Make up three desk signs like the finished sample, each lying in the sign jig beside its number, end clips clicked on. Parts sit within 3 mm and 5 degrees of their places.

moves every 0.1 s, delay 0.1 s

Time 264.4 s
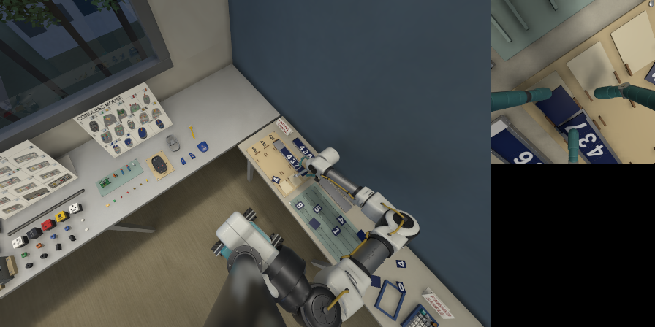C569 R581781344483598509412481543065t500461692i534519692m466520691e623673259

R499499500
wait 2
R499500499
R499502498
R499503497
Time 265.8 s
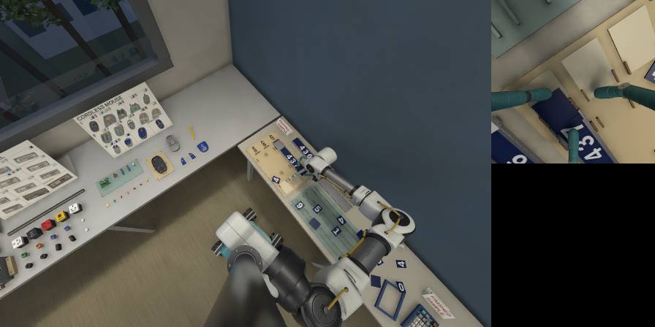C569 R579783345483598509412481543065t500461692i534519692m466520691e622674260

R494499508
R489499516499500499500
R484499523
R482499525e482501523
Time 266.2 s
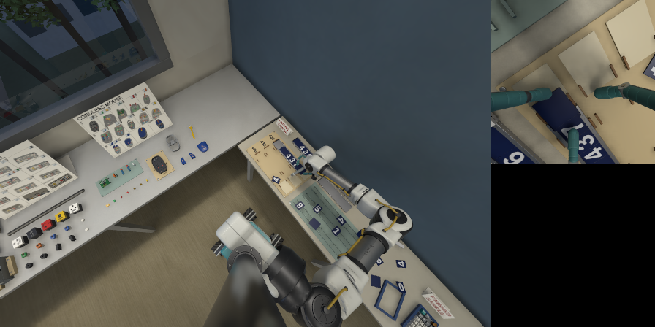C569 R577783348483598508412481543065t500461692i534519692m466520691e620675262

R481499524e482501522
R482498523
R486498518t500499500
R490499513
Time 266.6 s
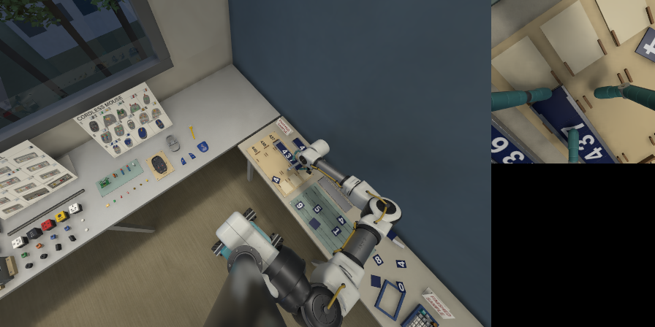C569 R572783355483598508412482544065t500461692i534519692m466520691e614675270

R494499506
R496499503t500501500
hold
hold
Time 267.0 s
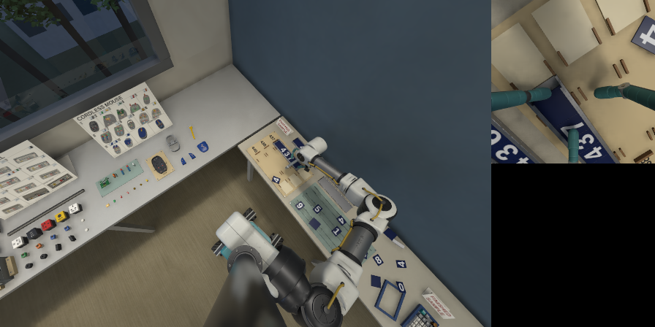C569 R570783358484598508412482544066t500460691i534519692m466520691e612676272

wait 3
R500497499
R500493498
R500489498
R502486497t500497507i503502507m497501507
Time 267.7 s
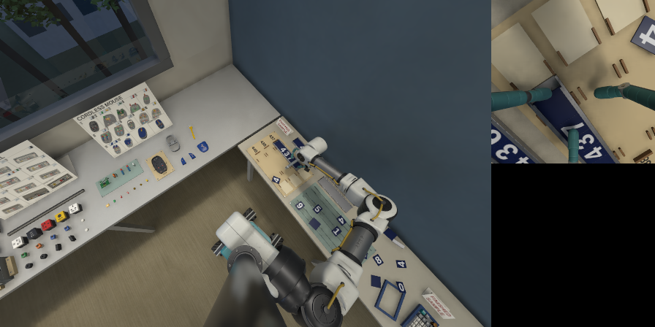C569 R571783357483598508412482543065t500461692i534519692m466520691e612676272

R510487490501496499500t500491508i508505508m492504508
R522488481501491498500t500490505i508505505m492505505
R536491469501484497500i505503501e525485473
R546493460501477495500m498501500
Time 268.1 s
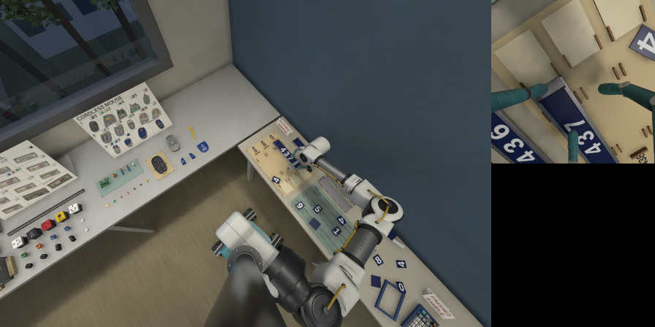C569 R575778354484598508409482538085t500451699i542524699m458525699e618672266

R552495455501471494500
R554497453501466493500
R555498453501464492500e525486460
R554500453501462492500e522485462
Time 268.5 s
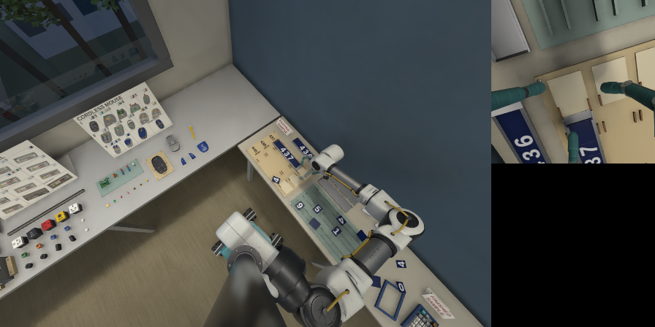C569 R590777342488599506402487513087t500450699i543525699m457525699e625668257

R554502453500462493500
R554503453499463493500
R554505453498466494500
R553507455498469494500e513493463
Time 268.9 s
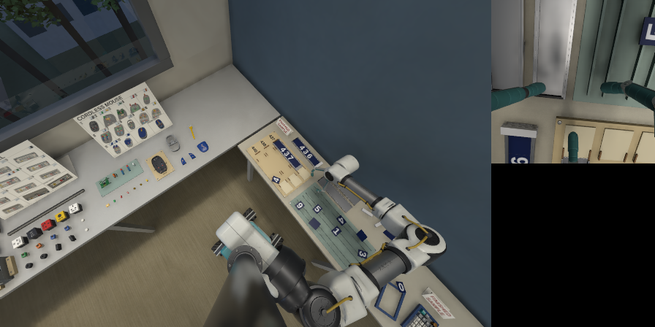C569 R608778327494600503404495471087t500450699i543525699m457525699e631664245

R545508461499476496500e510496470
R535508469499483497500
R521505481
hold
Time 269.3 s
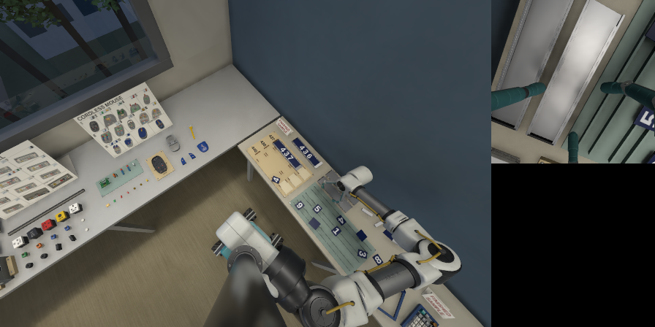C569 R624781314498600500417499445087t500450699i543525699m457525699e635662234

R502500497
hold
hold
hold
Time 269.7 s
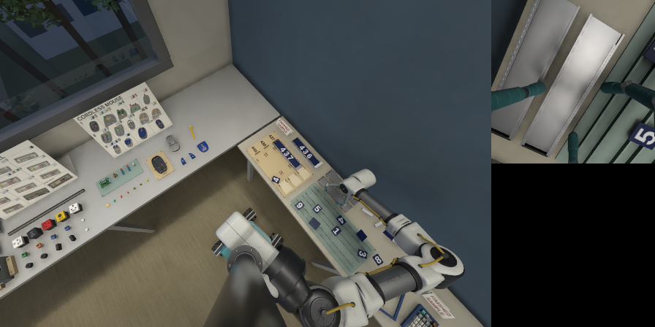C569 R626782311499600500419499442087t500450699i543525699m457525699e635662233

R498503499500499499500
R496507499500498499500
R496509499
R497508499
R499505500
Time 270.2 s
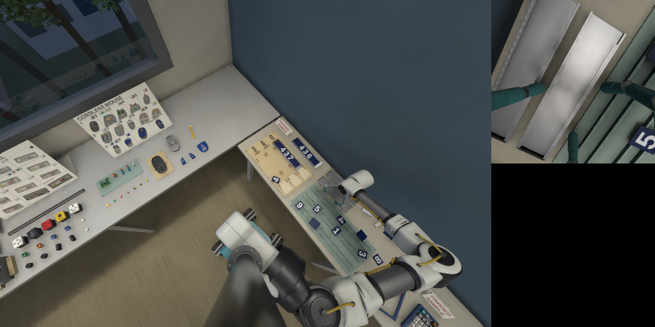C569 R626784311500600500420500441087t500450699i543525699m457525699e635663233

R500502501
R501500502
R502499503
hold
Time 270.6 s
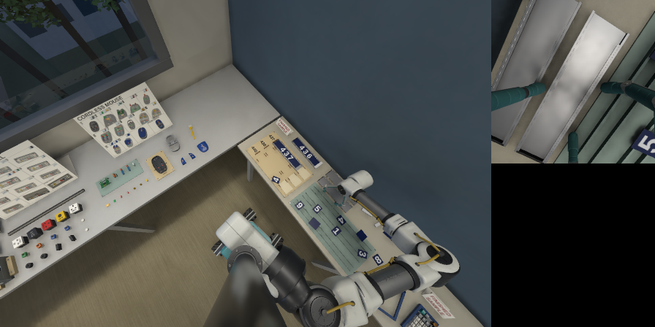C569 R626785311500600500420500440087t500450699i543525699m457525699e635664233

hold
Rt500499501
R499499500t500502501i498499501m502499501
Rt500504500i495497500m505497500
Rt500509499i489494499m511494499
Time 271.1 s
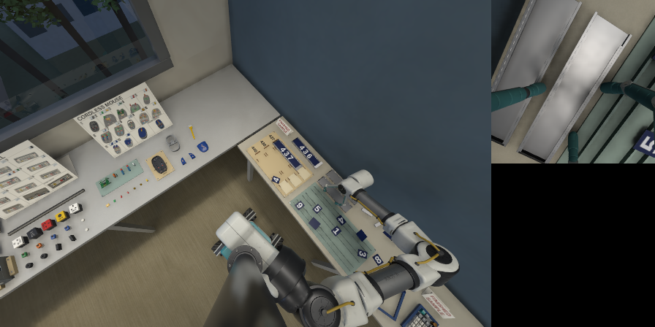C569 R627785312500600500420500440085t500451700i542524700m458524699e635664234

Rt500501500i500500499m500500501
Rt500497500i503502500m496502500
R498500499t500496500i506502500m495503500
R497501499i502501501m498501500
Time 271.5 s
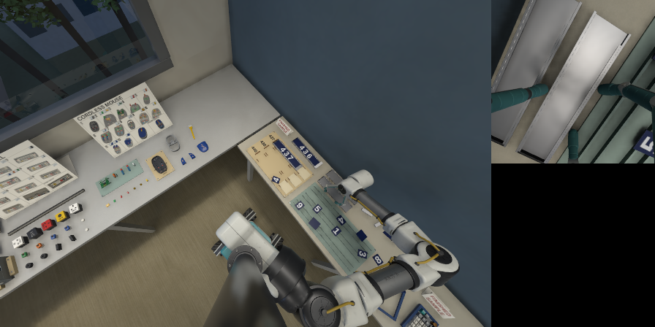C569 R627785312500600500420500440081t500453699i540523699m460523699e635664234

R497502499
Rt500503500i497499500m502498500
R499501500t500505500i496498500m504498500
R499501500t500505500i496498499m504498499
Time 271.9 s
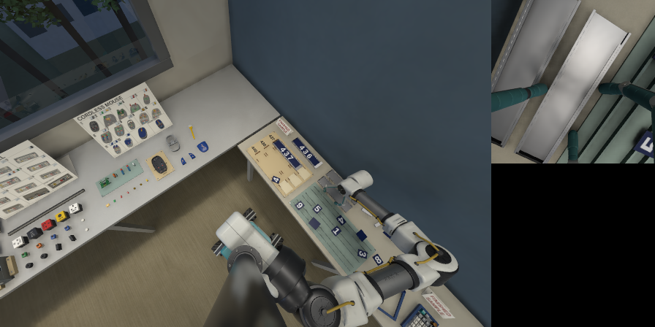C569 R627786312500600500420500440080t500454699i540523700m460523699e635665234

R499501499t500499500i496497495m504498495
R498502499t500503500i496497500m504497500
Rt500508499i492495500m508495500
Rt500512498i488493500m512493500
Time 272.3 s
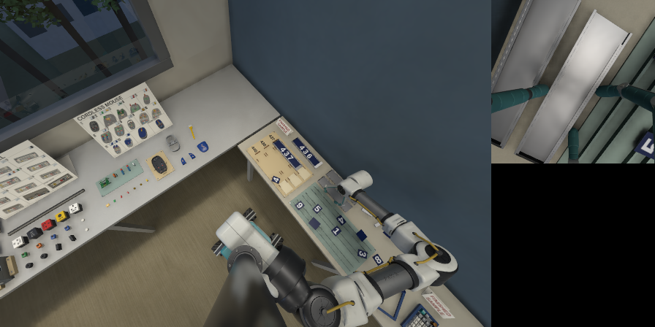C569 R627786312500600500420500440072t500455699i535521698m465521698e635665234

Ri489492499m510493499
Rt500514498i490491497m508491498
R498499500i493491497m506491498
R498497500i494491498m505491498
R498492500t500513498i497490498m505490498
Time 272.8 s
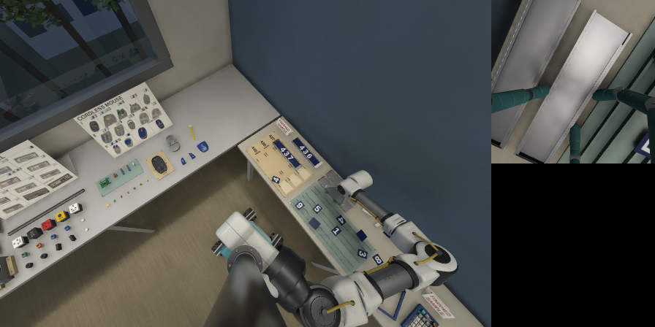C569 R627787312500600500420500440062t500457699i528520697m471520698e635665234

R499487500
R499481500
R499478500m503489498
R499482500
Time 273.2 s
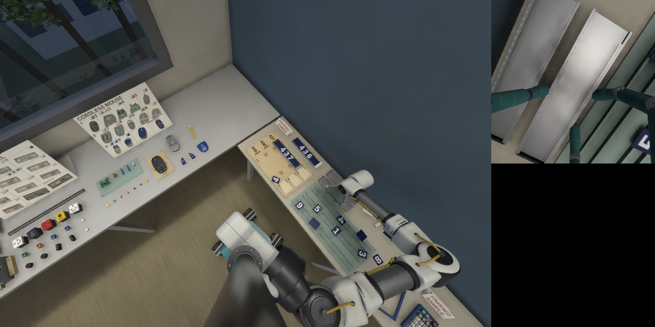C569 R627784311500600500420500440062t500456699i529519697m471520698e635664233

Ri498490499m502490498
hold
R499497500
hold
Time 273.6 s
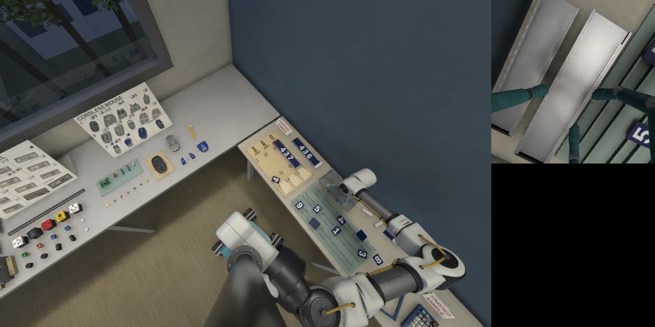C569 R627780312500600500420500440063t500456699i529519697m471519697e636662232

Ri499490499m502490499
hold
R496498501
R485494508e498497510
R470490518e495497520
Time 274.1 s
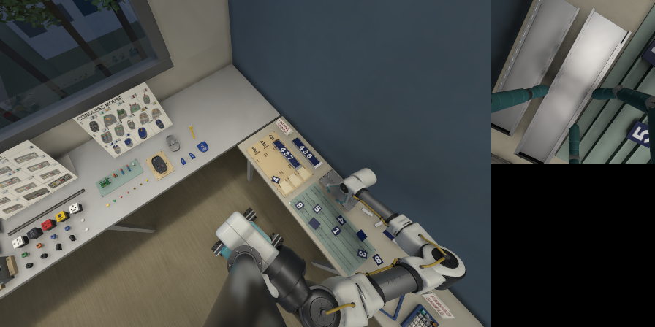C569 R626780312500600500420500440063t500456699i530518697m471519697e635661232

R452487530e491497532
R439488538501500499500e487500540
R432491542e483502546
R429493544e479505549
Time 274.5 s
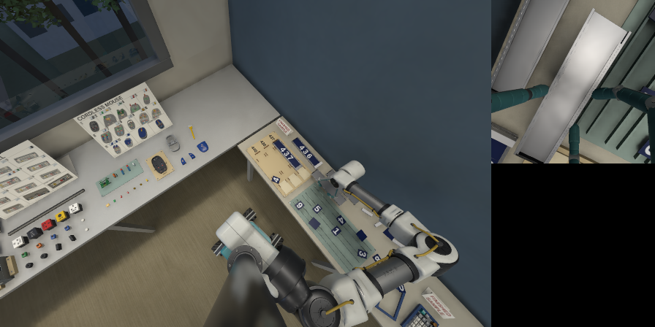C569 R609776323501600501420501440063t500456699i530518697m471519697e632660244

R428496544501501500500e475508551
R428497544502501500500e471511552
R428500544e468512550
R428502544e463513551
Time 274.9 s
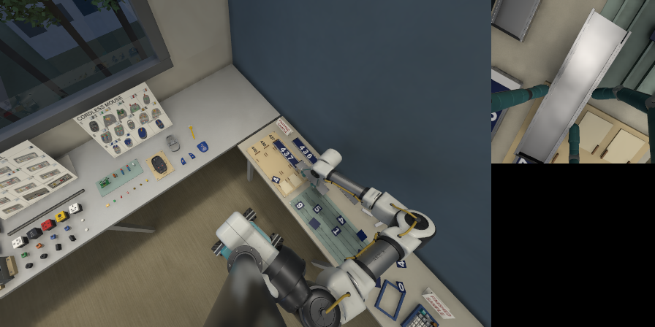C569 R587775337501600502419502441063t500456699i530518697m471519697e623663261

R429505544502500499500e459515550
R429507544e453516551
R429509544502501499500e450518547
R431511542502501500500e447520544
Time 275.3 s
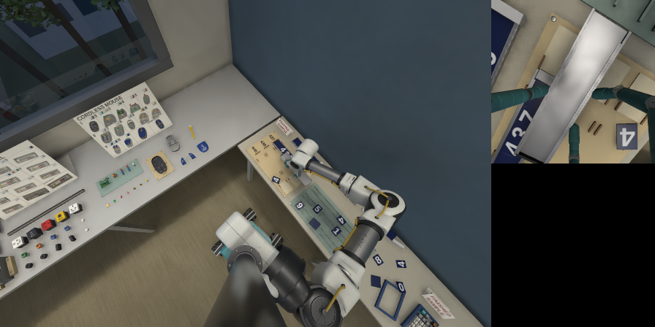C569 R568777349502600503419503441063t500456699i530518697m471519697e613667274

R441512536e451519536
R453513528
R471509517
hold
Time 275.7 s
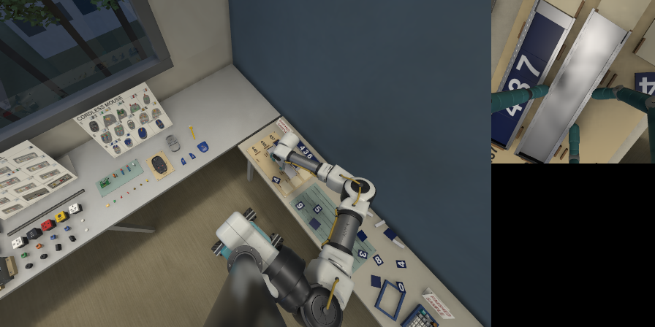C569 R550782360502600503419503442063t500456699i530518697m471519697e597673286

hold
hold
hold
R500498501500499499500
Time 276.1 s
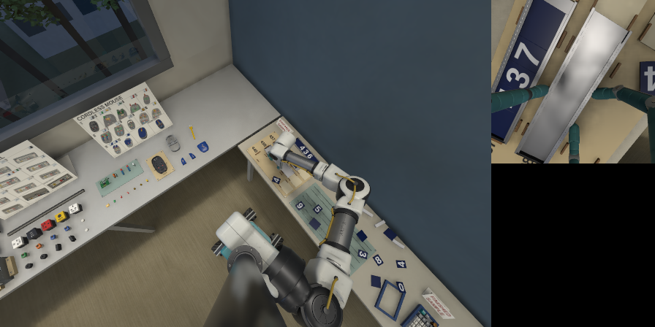C569 R548783361502600504419504442063t500456699i530518697m471519697e594674288

R501498502499499497500
R501499502499499496500
R499500501501499495500
R497501501502500496500
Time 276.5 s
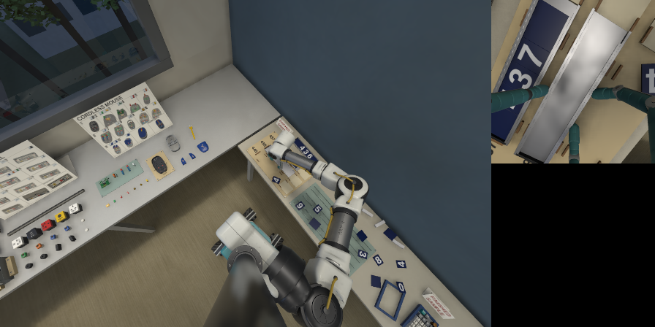C569 R549783362504600503419505441063t500456699i530518697m471519697e593674289

R496500501503500497500
R496501501503500497500
R496502499504500497500
R496502498504500497500
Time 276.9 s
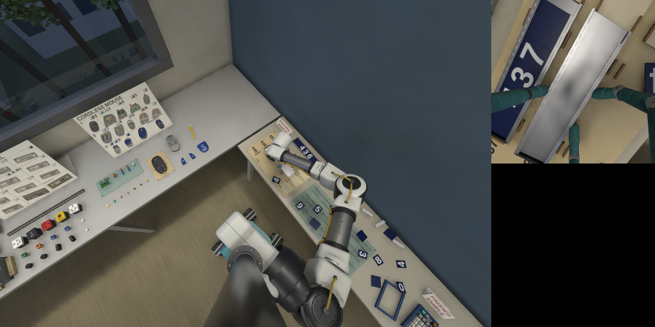C569 R548783363508599506420510441063t500456699i530518697m471519697e591674289

R495501497502500499500
R496500498499500502500
R499501500496500505500
R501501501495500507500
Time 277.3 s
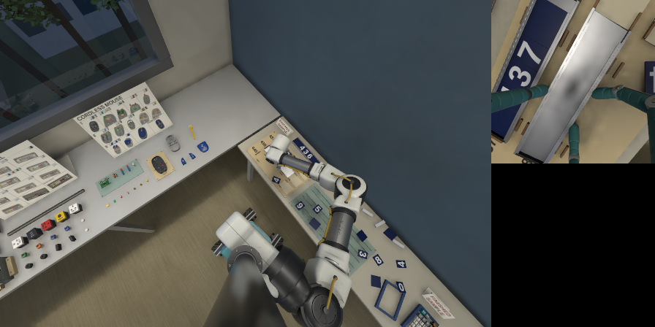C569 R547784362509599508420511442063t500455699i530518697m471518697e592674289

R501501501495500507500
hold
hold
hold
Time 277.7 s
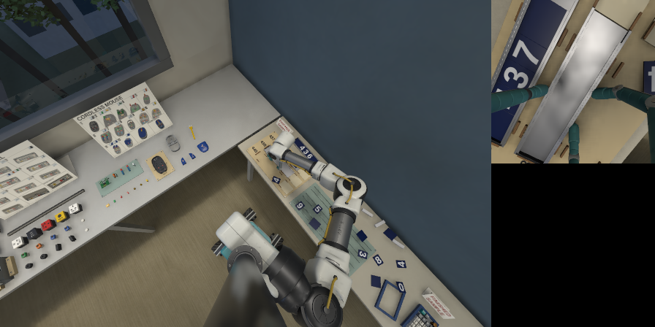C569 R547785362502600503419503441063t500455699i530518697m471518697e592676289

hold
R498498499t500511499i498493499m501494499
R498497499t500504500i499498500m500498500
R498496499t500500501i500500502m500500502
R499494499t500499501i501501502m499501502
R499489500t500499500i502501501m498501501
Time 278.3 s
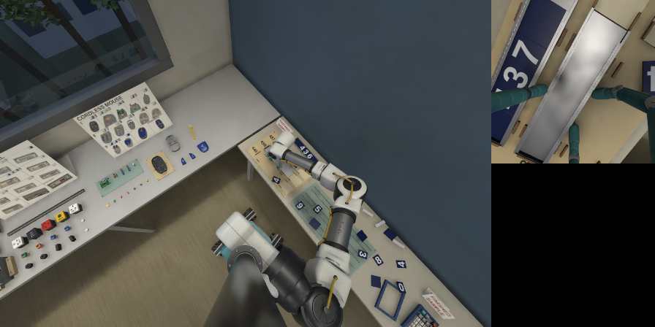C569 R547784362501600503419503441065t500453699i530518698m471519698e592675288

R501484498i504501493m496501493e505488500
R507482486500504500500i502500487m498499487
R515484470499508500500i500500487m499499487
R525488452499515500500i498499487m502499487
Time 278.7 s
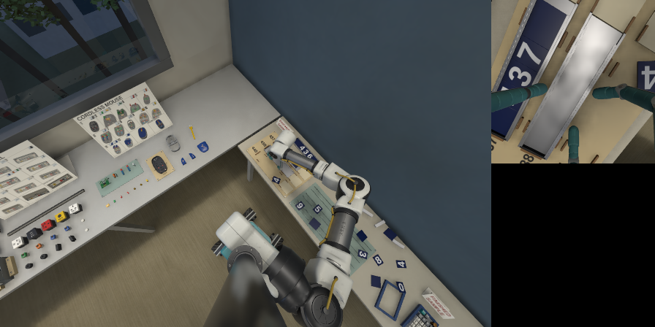C569 R549780360502600503418503443067t500452699i532518688m469518689e597671286

R531491439499521500500t500505500i498499501m502499501
R536494431499527500500t500502500i499500495m501500495e553490454
R537496428499531499500t500506494i500500496m500500496
R537497427498534499500t500510479
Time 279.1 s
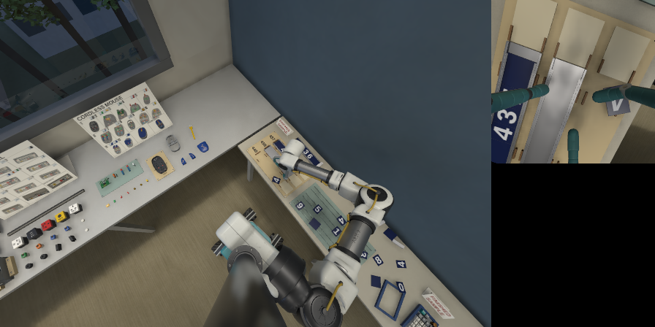C569 R557777344502600502409503459062t500455699i530517683m471517683e610669277

R536499427498536499500t500506497i497498498m503498498
R536500427498538499500t500499501i500499500m500500499
R536502428499539499500t500501496m499500500
R536503428499539499500t500506492i497498499m502498499e532504431
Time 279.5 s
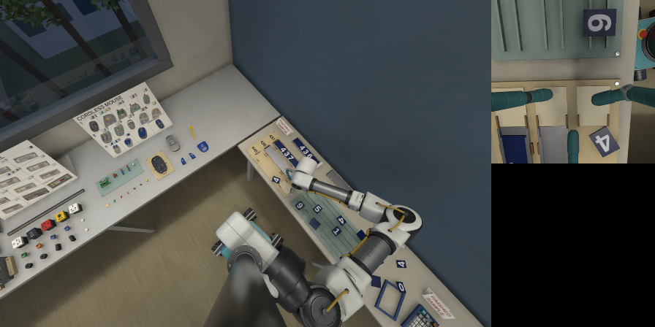C569 R569777321503600500400503497055t500462692i528516678m472516678e624668259

R536505428499538498500t500501496i501501500m499500500
R536506428499536498500t500499500i499500500m501500500
R536507428499534498500t500499495i503502501m498502501
R536509428499531498500t500501494
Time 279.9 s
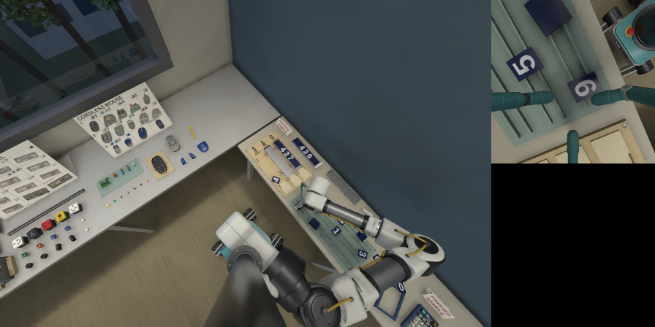C569 R583779295505600498410505543054t500465684i528516678m472516678e635670230

R534510430499527498500e509501419
R529511440499521498500e504499432
R522511453499515499500
R513508472
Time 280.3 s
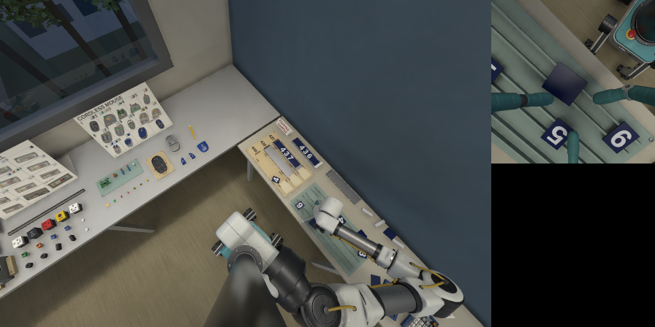C569 R593782276505600496425506566056t500466678i530517678m471517678e637671211

R506504486
R501500496500501499500
hold
R499499500
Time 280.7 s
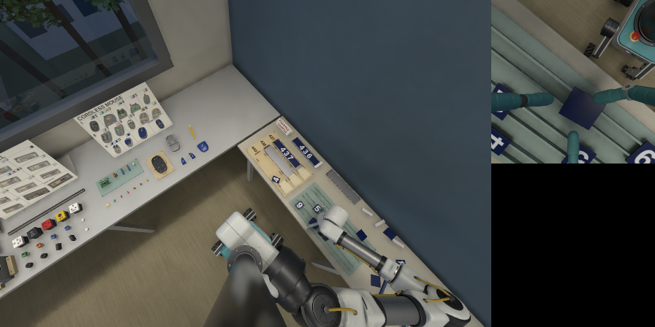C569 R596784269505600495430507571056t500466678i530517678m471517678e637671204

hold
R499502500
R499508499499500501500
R499512499
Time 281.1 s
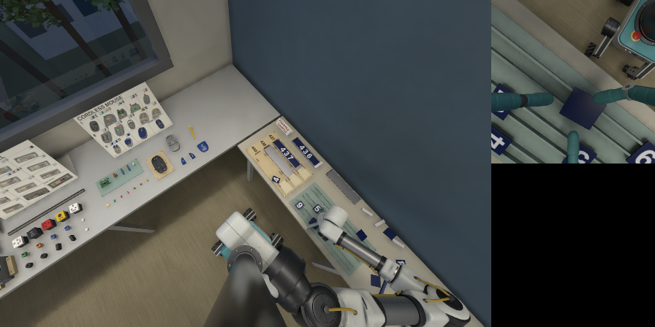C569 R597784269506600495430507571056t500466678i530517678m471517678e637671204

R499514499
R500512499
R499508500
R499506500t500505489i495498489m504497489
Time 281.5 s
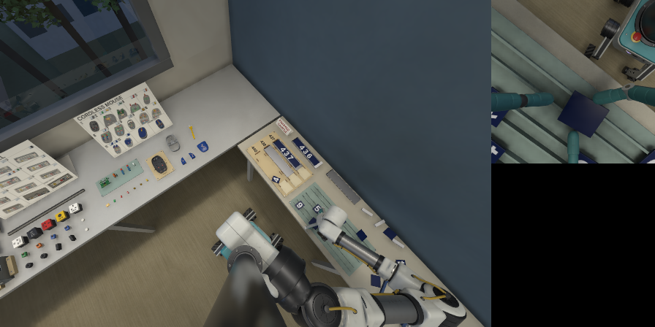C569 R597788268505600494430507571056t500466678i530517678m471517678e636673204

R499504500t500503499i496498499m504498499
R499503500t500502502i496498501m504498501
R499502500
R499500500t500503496i495498496m505498496
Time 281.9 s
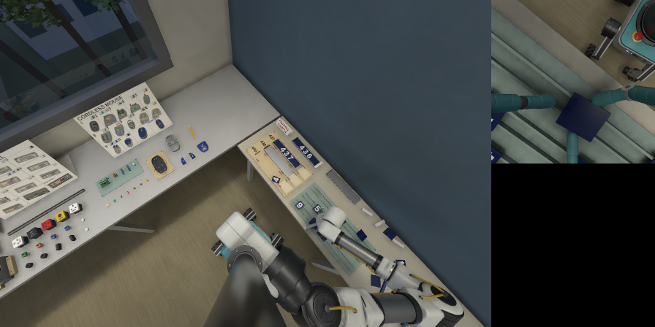C569 R597790268505600495430507571050t500469676i528516676m472515676e636674205

R499499500
R499496500t500501497
R498492500
R498487500i495499498
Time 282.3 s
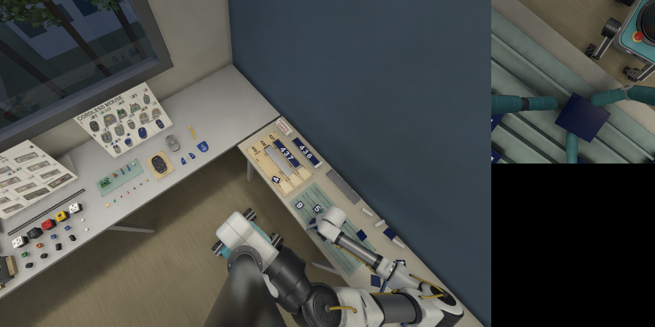C569 R597790268505600495430507571048t500472672i528515674m472514674e636674205

R498482500
R499482500
hold
hold
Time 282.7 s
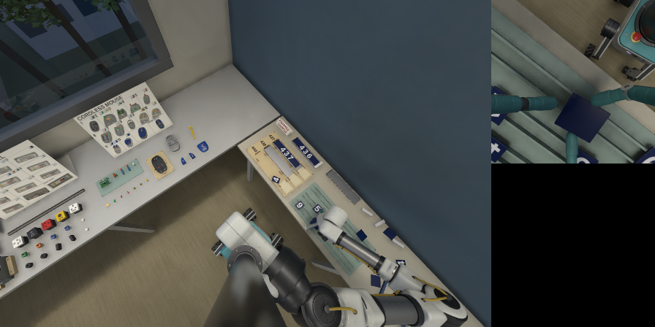C569 R597785268505600495430507571048t500472672i528514673m472514673e637672203

hold
hold
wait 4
R498498503
R493496515500501500500
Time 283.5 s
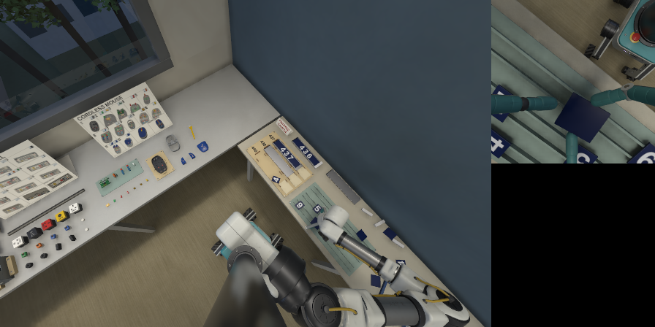C569 R597784268505600495430507571048t500472672i528514673m472514673e637671203

R488494532500502500500e501500533
R481495551500503500500e499502554
R477496565500504500500
R473498573500504500500
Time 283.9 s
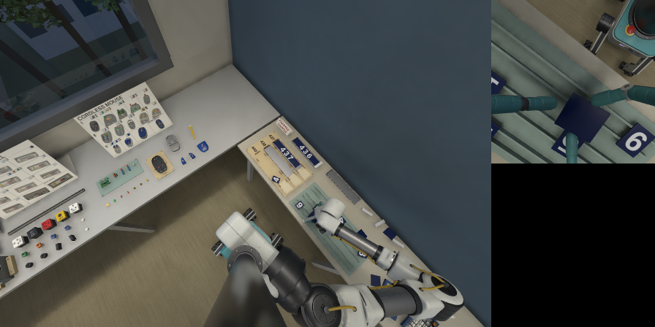C569 R593783279504600494432507573048t500472672i528514673m472514673e637672212

R472500576501505500500
R471502577501505500500
R471504577501505501500e476511567
R471507576501505501500e471511566
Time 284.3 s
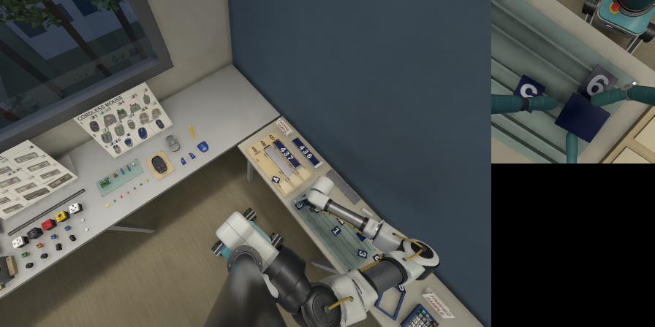C569 R585784303504600494436507576048t500472672i528514673m472514673e632675236

R473509574501505501500
R476510563501504500500
R481509550
R488506530
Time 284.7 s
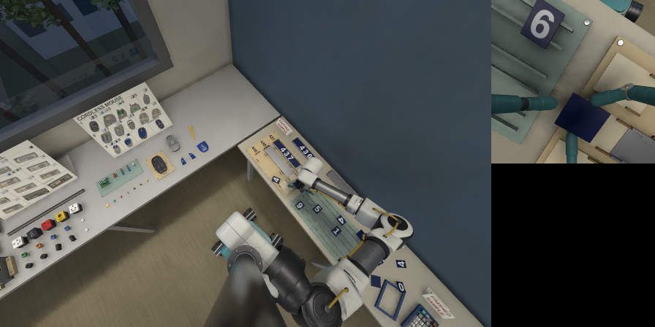C569 R577787325503600494439506579048t500472672i528514673m472514673e622679256

hold
hold
hold
R499499500501500500500
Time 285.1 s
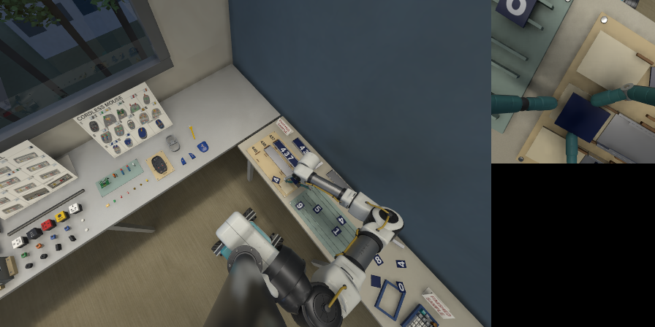C569 R575788330503600495440506580048t500472672i528514673m472514673e618681262

hold
hold
hold
hold
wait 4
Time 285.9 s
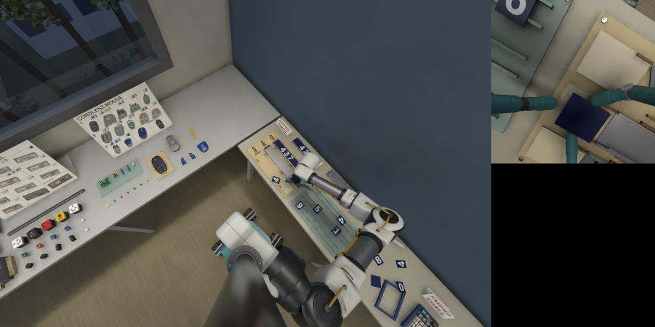C569 R575788331503600495440505580048t500472672i528514673m472514673e618681262

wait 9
R498499500497500491500
R497499501494499484500
R497500502494499484500
R498501501
R498501500
